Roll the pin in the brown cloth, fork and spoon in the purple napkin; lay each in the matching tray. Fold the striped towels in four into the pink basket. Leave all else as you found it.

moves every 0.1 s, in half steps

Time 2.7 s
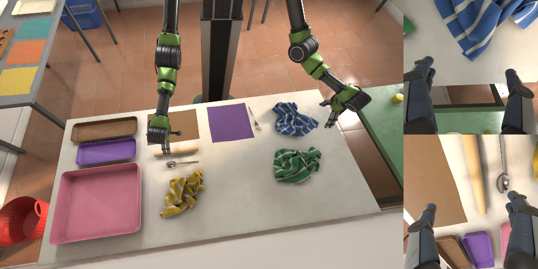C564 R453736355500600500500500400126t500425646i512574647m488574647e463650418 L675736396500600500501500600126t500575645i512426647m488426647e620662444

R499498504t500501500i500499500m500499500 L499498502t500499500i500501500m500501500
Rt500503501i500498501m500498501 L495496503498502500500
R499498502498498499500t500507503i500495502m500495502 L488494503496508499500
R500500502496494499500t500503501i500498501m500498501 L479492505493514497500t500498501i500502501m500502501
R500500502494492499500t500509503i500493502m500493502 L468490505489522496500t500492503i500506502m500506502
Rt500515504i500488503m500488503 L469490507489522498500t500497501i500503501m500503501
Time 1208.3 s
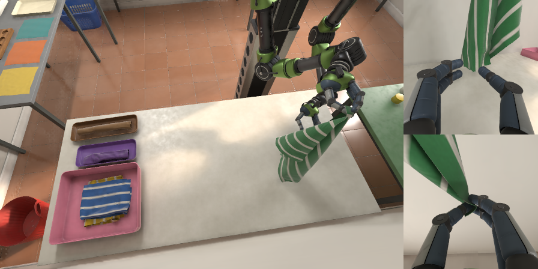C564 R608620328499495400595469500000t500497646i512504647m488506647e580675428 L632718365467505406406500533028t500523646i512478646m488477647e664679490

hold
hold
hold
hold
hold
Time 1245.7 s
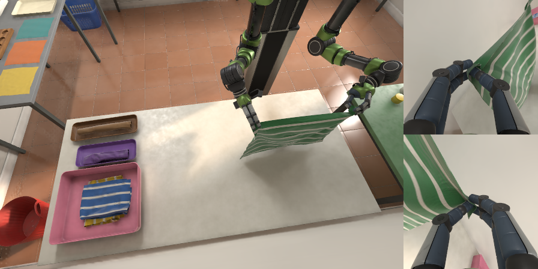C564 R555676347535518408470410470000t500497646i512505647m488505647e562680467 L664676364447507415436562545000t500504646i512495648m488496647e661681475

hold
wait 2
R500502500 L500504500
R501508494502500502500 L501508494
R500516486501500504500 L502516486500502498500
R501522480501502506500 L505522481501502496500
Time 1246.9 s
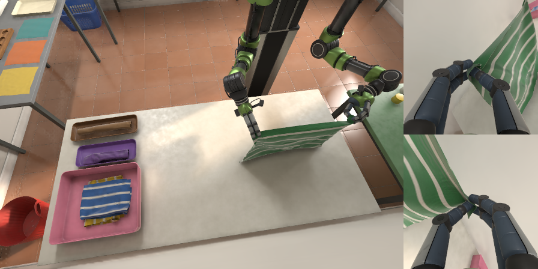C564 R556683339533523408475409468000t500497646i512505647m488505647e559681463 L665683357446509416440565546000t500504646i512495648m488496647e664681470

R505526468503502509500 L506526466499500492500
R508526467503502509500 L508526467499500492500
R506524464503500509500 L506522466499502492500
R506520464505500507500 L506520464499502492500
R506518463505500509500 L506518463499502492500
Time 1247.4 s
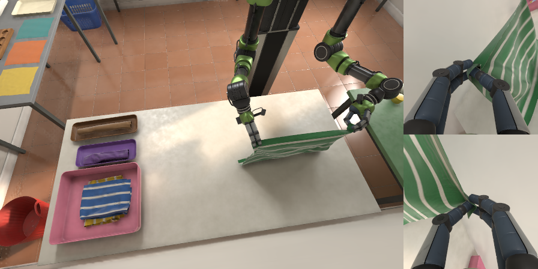C564 R558689331531527409480408466000t500497646i512505647m488505647e557681457 L666689349446512417444569546000t500504646i512495648m488496647e668681464

R506516463505500509500 L506516463499502492500
R506514463503500509500 L508516463499502492500
R507514461503500509500 L507514461497502491500
R507512461505500509500 L507514461498502489500
R507510461505500509500 L507510461500502490500
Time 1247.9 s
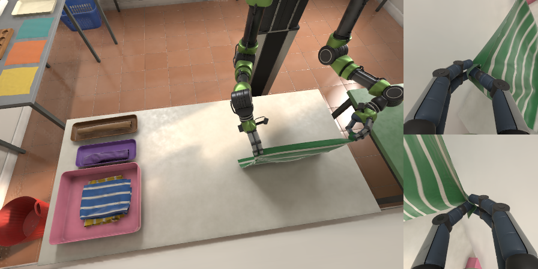C564 R559693323529531410486408464000t500497646i512505647m488506647e555681449 L668693341445514418449573546000t500504646i512495648m488496647e671680456

R508508463505500509500 L506508463500502490500
R505506468503500509500 L507506469
R506502479 L504504478499502496500
R502500488 L502500488
L501498496500500498500
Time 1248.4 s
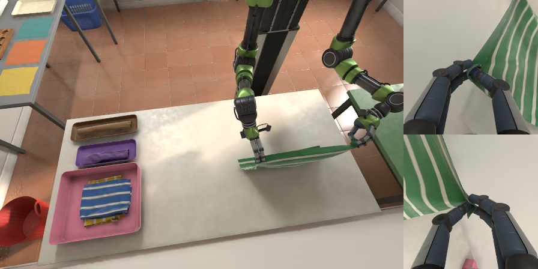C564 R560694316528534410491408462000t500497646i512505647m488506647e554681442 L669694334445516418453575547000t500504646i512495648m488496647e673679450

hold
hold
hold
hold
hold
hold
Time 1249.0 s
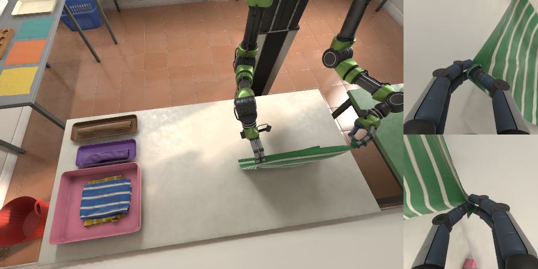C564 R560694316528534410491408462000t500497646i512505647m488506647e554681442 L669694334445517418454575547000t500504646i512495648m488496647e673679450

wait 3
R500504498502500502500 L500504498500502498500
R501508492 L501508492501502496500
R503518482503500505500 L503516482501502494500
R504524474503500505500 L504524474500502490500
R505528468505500507500 L507530469500504488500
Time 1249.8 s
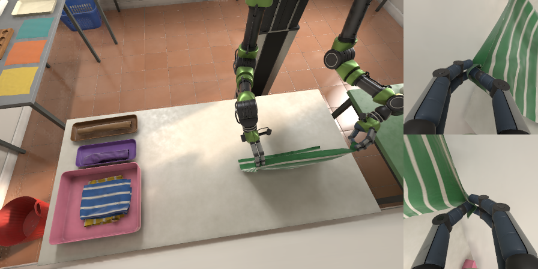C564 R561697313527537411493409460000t500497646i512505647m488506647e554681440 L669698330444519419457577548000t500504646i512496648m488496647e674678447

R508532467505500507500 L508532465498504488500
R506532464505500507500 L508532465498504488500
R506534464505500507500 L506532466498504488500
R506534466505500507500 L506532466500504486500
R506534466505500507500 L506534466500504486500
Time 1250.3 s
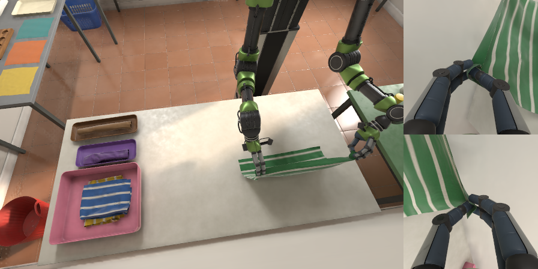C564 R562705305525541412497410457000t500497646i512505647m488506647e554679432 L671705323443524421466581549000t500504646i512496648m488496648e676676440

R506532466505500505500 L506534466500504488500
R506534466505500505500 L506534466500504488500
R506534464505500505500 L506534466500502488500
R506534466505500505500 L506532466500502488500
R506532466505500505500 L505534468500504488500
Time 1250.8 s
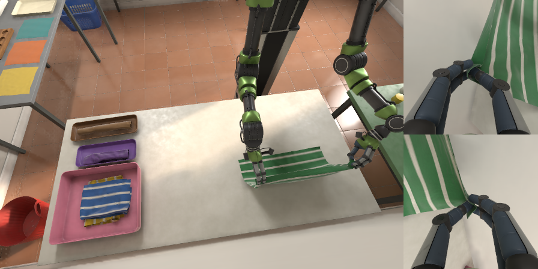C564 R563713297523546414501412453000t500497646i512505647m488506647e554677424 L672713315444528422474583549000t500504646i512496648m488495648e679672432

R506534466505500505500 L505532468500504488500
R506532466505500505500 L505534470502504488500
R505532470506500503500 L507530473502504488500
R504524476 L506524479502502490500
R503518484504500503500 L503518484501502492500
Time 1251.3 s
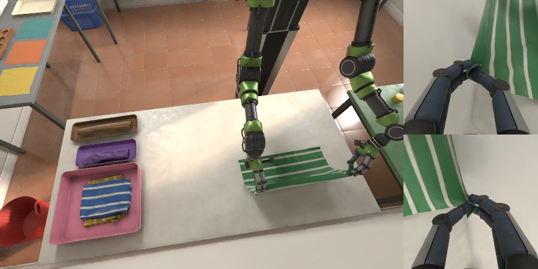C564 R564720290522549416503413450000t500497646i512505647m488506647e555674416 L673720309444533424482585550000t500504646i512496648m488495648e681668423

R501510492
L500502498
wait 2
L500498502
hold
R500496502
Re499508496 L500496502e500510498
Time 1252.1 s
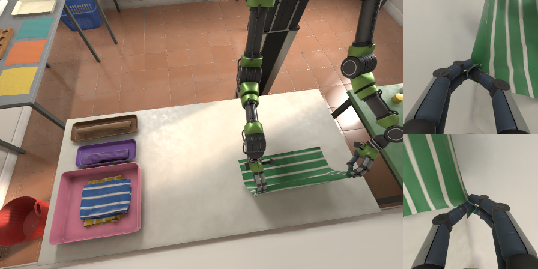C564 R565721289522550416504414449000t500497646i512505647m488506647e555673414 L673721308444534425484585551000t500504646i512496648m488495648e681666421

Re499518496 Le500520500
Re499530496 Le499534504
Re499536494 Le499540504
Re499542494 Le499546504
Re499544492 Le500550502
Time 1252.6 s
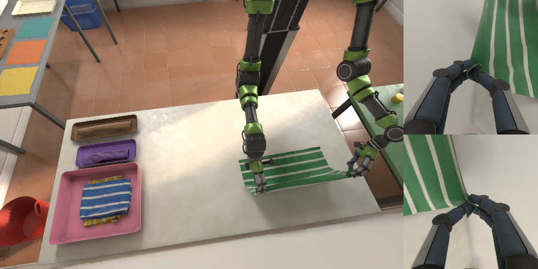C564 R564721289522550416504414449000t500497646i512505647m488506647e555680414 L673720308444535425484585551000t500504646i512496648m488495648e680673422

Re499546492 Le500552502
Re500546490 Le500552500
Re500544490 Le500548500
Re500540490 Le500544498
Re500534490 L500500502e501538496
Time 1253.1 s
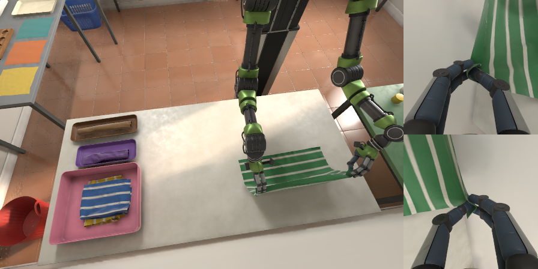C564 R565721289522550416504414449000t500497646i512505647m488506647e555690413 L673720308444535425484585551000t500504646i512496648m488495648e680684423

R500500502e500528490 Le501530496
Re499520492
hold
hold
hold
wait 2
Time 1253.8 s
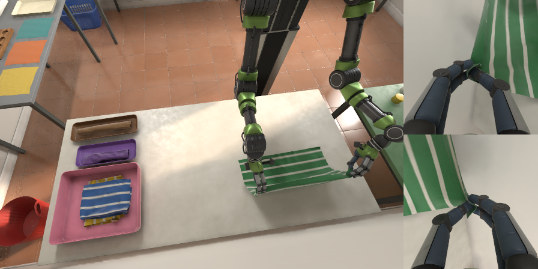C564 R565721289522550416504414450000t500497646i512505647m488506647e555694412 L673721308444534425484585551000t500504646i512496648m488495648e680689423

R500502498502498500500 L500504500502500498500
R501508494 L501508496503502496500
R504516487504498499500 L502516488503502492500
R505524483 L503522484504504490500
R506528479504500501500 L503528480504504488500
